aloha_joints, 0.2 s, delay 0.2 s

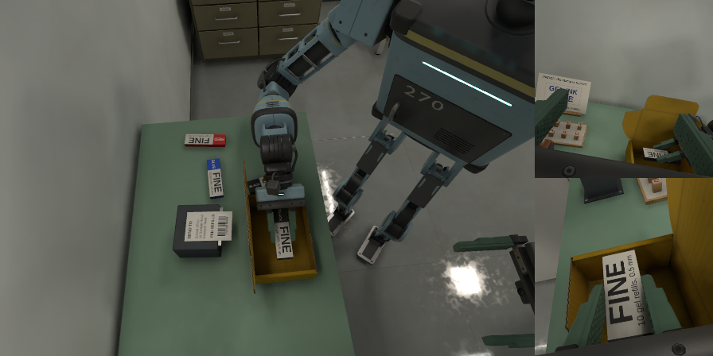R joints 38 35 -29 117 -135 56 -4, 512 -130 94, 58 58 -58, 71 -71 0, 37. L joints 47 44 -7 134 -111 49 1, 484 171 381, 66 -75 -7, -75 -66 -1, 110. Torso joints 453. Base. Camera 722 -5 837, -37 -30 -88, -64 77 0
[0.819, 0.773, -0.128, 2.336, -1.929, 0.847, 0.024, 1.00, 0.666, 0.610, -0.515, 2.041, -2.352, 0.970, -0.077, 0.33, 0.453, 0.000, 0.000, 0.000]

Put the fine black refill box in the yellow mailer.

[0.818, 0.774, -0.127, 2.336, -1.929, 0.847, 0.024, 1.00, 0.601, 0.584, -0.552, 1.917, -2.365, 0.824, -0.176, 0.31, 0.453, 0.000, 0.000, 0.000]
